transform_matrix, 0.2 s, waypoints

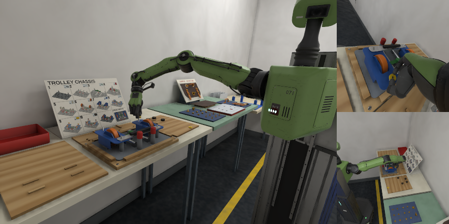R 445 -540 89, -8 2 -100, 54 84 -2, 7, tips 18 31 106, 18 62 108, 6 44 64, -10 42 57. Base. Camera 753 357 383, -46 -85 -26, -89 46 6
matrix: -0.839 0.538 -0.078 0.445 0.538 0.843 0.020 -0.540 0.076 -0.025 -0.997 0.089; gripper: 0.007; thumb: 0.018 0.031 0.106; index: 0.018 0.062 0.108; middle: 0.006 0.044 0.064; ring: -0.010 0.042 0.057
base: 0.000 0.000 0.000

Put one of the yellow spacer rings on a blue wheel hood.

matrix: -0.818 0.566 -0.104 0.446 0.567 0.823 0.019 -0.540 0.097 -0.043 -0.994 0.089; gripper: 0.000; thumb: 0.018 0.033 0.105; index: 0.019 0.057 0.106; ring: -0.010 0.041 0.058
